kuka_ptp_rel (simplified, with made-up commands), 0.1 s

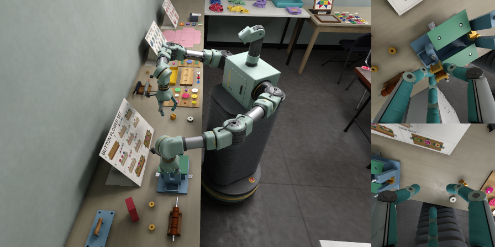R joints 105 21 -93 89 -113 113 -14, 521 -75 235, 0 1 -100, -71 -70 -1, 62, tips 0 -39 147, 34 19 146, -34 19 146. L joints 98 27 -103 45 -104 109 -138, 638 270 160, -8 -15 -98, -48 -86 17, 12, tips 0 30 146, 5 -4 145, -5 -4 145. Torso joints 338. Base. Camera 830 827 1056, -31 -64 -70, -90 43 0

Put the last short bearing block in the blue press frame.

R: GRIP(62.1)
L: PTP_REL {A1 -0.32, A2 0.25, A3 0.37, A4 0.11, A5 0.25, A6 -0.41, A7 0.05}
L: GRIP(26.6)
